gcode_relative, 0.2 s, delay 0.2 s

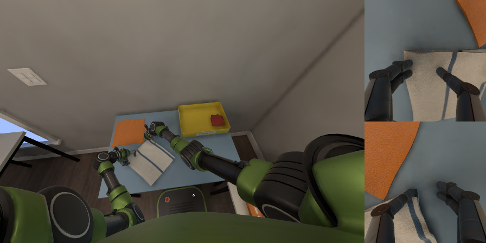R 589 175 801, 38 8 -92, 45 -89 10, 43, tips 0 -30 146, 12 30 147, -12 30 147. L 420 321 812, 10 -12 -99, 62 -77 16, 47, tips 0 31 146, 12 -33 147, -12 -33 147. Base. Head -8 56. Camera 101 -9 1698, 55 -8 -83, -14 -99 0

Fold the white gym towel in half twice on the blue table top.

T1 G91 G1 X0.0 Y0.0 Z0.0 A0.0 B0.0 C0.0 S47.0
T1 M100 (thumb) 0.0 -1.0 0.0
T2 G91 G1 X0.4 Y0.7 Z2.5 A0.0 B0.0 C0.0 S44.5
T2 M100 (index) 0.0 2.6 -0.7
T2 M100 (middle) 0.0 4.5 0.0
